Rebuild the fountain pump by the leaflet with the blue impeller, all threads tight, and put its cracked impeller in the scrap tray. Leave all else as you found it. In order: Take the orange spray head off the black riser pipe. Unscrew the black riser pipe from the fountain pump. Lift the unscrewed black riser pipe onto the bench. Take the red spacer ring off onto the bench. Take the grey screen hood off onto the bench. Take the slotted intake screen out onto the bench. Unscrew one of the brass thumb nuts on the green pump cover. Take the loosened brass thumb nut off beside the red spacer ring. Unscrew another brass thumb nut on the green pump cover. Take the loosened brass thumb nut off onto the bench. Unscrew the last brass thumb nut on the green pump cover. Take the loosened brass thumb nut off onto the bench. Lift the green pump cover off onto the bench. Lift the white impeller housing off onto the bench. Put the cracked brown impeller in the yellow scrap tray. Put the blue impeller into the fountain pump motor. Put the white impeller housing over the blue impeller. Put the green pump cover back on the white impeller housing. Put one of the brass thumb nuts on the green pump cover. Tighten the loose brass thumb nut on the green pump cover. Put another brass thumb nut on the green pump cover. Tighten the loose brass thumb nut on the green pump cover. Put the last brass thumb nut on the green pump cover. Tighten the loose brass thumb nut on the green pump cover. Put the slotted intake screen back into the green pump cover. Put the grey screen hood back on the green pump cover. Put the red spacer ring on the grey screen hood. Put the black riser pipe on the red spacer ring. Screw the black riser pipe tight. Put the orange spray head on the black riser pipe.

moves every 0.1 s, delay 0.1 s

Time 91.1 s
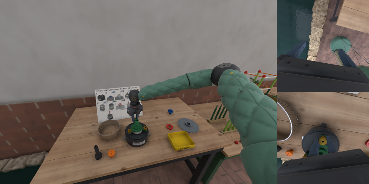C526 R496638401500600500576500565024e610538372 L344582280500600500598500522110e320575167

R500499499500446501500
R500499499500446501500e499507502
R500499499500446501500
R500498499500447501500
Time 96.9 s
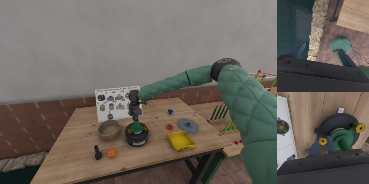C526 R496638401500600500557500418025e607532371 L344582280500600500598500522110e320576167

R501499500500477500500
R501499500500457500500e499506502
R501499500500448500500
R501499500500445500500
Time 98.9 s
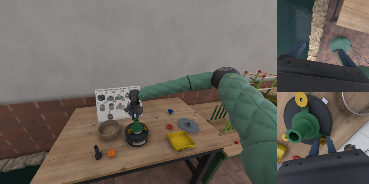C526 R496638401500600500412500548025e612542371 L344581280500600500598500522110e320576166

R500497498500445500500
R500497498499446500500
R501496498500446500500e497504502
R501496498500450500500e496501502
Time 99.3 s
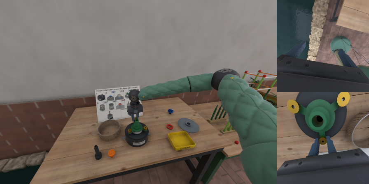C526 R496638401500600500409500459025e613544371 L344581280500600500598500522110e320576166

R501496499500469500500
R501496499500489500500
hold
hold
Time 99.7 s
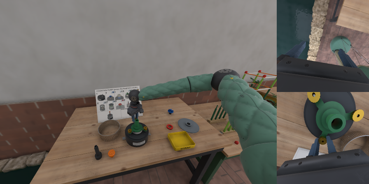C526 R496638401500600500430500428025e613545371 L344582280500600500598500522110e320576166

R501496499500499500511
hold
hold
hold
R501500499500513500500
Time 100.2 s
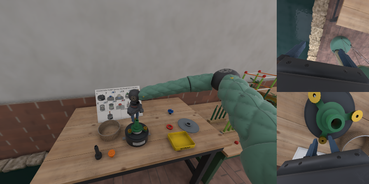C526 R496637401500600500431500428036e613544372 L344582280500600500598500522110e320576167

R501500499500534500500
R501499499500549500500e495500502
R501499499500553500500e494496502
R501499499500552500500
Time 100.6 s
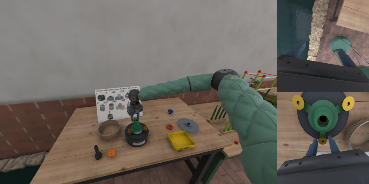C526 R496638401501600500406501465036e613544372 L344582280500600500598500522110e320575167

R502499499500553500500e494498502
R502500499500554500500
R501499500500554501500e494499502
R501499499500553501500
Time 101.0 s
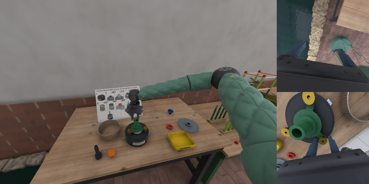C526 R496638401501600500410501544036e612542372 L344582280500600500598500522110e320575167

R501498499500552500500e494497502
R501499499500554500500
R500498499500553500500e493497502
R501499499500554500500
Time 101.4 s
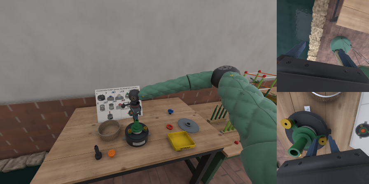C526 R496638401500600499470501595036e611541372 L344582280500600500598500522110e320576167

R501499500501553500500
R502499499500554500500e493497502
R501499499500553500500
R501499500500554500500e493495502
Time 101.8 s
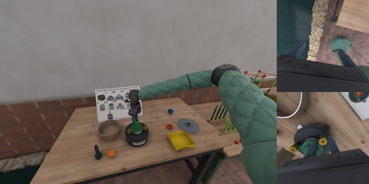C526 R496638401500600499549501587036e611538371 L344581280500600500598500522110e320575167

R501499499500553500500
R501498499501553500500
R502499499501553500500e492497502
R502499500500553500500
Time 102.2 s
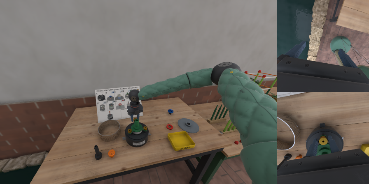C526 R495638401500600500597500523036e610536371 L344582280500600500598500522110e320576167

R501499500500554500500e491494502
R501499499500554500500
R501498499500553500500e491495502
R501499499500540500500
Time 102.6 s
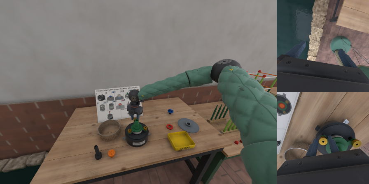C526 R496638401500600500583500444036e608533371 L344582280500600500598500522110e320575167

R501499499500518500500
R501499499500505500500
hold
R501498500500500501464
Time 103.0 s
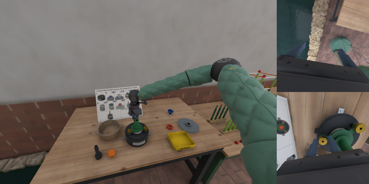C526 R496638401500600500557500418036e607531371 L344582280500600500598500522110e320575167

hold
hold
hold
hold
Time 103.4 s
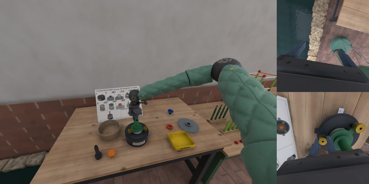C526 R496638401500600500557500418025e608532371 L344582280500600500598500522110e320575167

hold
R501499500501487500500
R501499500501465500500e495506503
R501499500500452500500
R500499500500448500500e498508503
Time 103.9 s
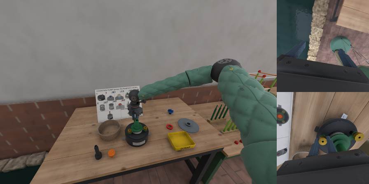C526 R496638401500600500581500442025e608532371 L344582280500600500598500522110e320575167

R500499500501447500500
R500499499500446500500
R500499499500446500500e500508502
R500499499500446501500
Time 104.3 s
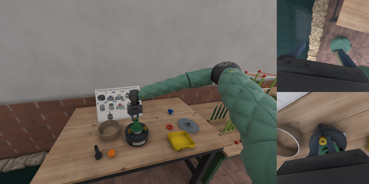C526 R496638401500600500598500518025e609536371 L344582280500600500598500522110e320575167

R500499499500445501500e499507502
R501499499500446501500
R500499499500447500500
R500499499500447500500e496507503
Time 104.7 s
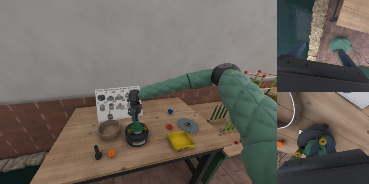C526 R496638401500600500561500579025e610538371 L344582280500600500598500522110e320575167

R500499499500446501500
R500498499500446501500e498507502
R500498499500445500500
R500498499500447500500e496507503
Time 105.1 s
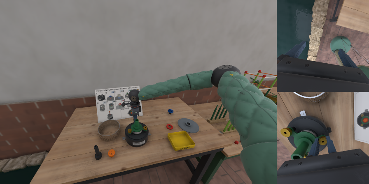C526 R496638401500600500474500597025e611540371 L344581280500600500598500522110e320575167

R500498499499447501500
R500497499499447500500e498505502
R501497499500447500500
R500497499500446500500e497504502
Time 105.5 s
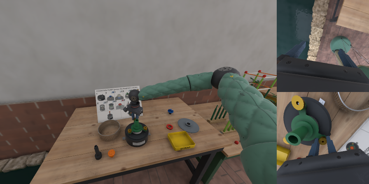C526 R496638401500600500418500557025e612542372 L344582280500600500598500522110e320576166

R500497499500446500500
R500496499500446500500
R501496499500446500500e497505502
R501497499500446500500e496502502
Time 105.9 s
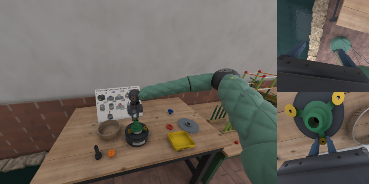C526 R495637401500600500405500468025e613544371 L344581280500600500598500522110e320576166

R501498500500459500500
R501499500500481500500
hold
hold
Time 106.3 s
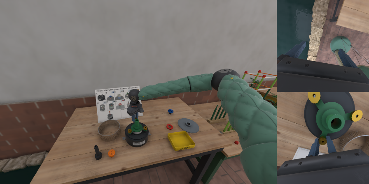C526 R496637401501600500430500428025e613545372 L344582280500600500598500522110e320576167

hold
R502490499
R506483500500503500500
R518484504500516500500
R530492508500530500500e518497491
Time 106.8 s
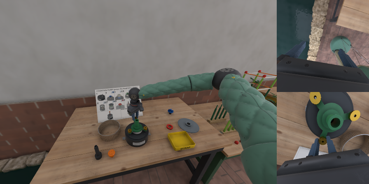C526 R496635401500600500430500428025e614543371 L344582280500600500598500522110e320575166

R535499510500539500500e520499490
R536504510500546500500e521503490
R534507510500547500500e519505491
R534509510500547500500e517504491
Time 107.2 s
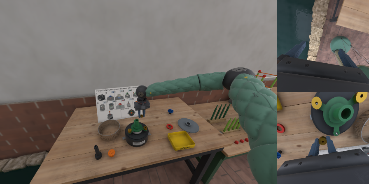C526 R508632405500600500405500469025e625542366 L344581280500600500598500522110e319575167

R532510509500547500500e517506491
R532511509500547500500e517507491
R533513509500547500500e514506492
R532513509501547500500
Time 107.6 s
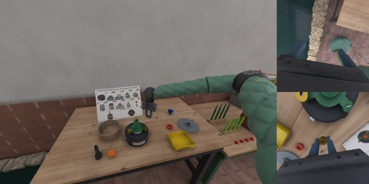C526 R524638411500600499413500549025e634544360 L344582280500600500598500522110e319576167

R531515508501547500500
R530518508500548500500e512510493
R529520508500548500500e507509496
R526522508500545500500e506510497
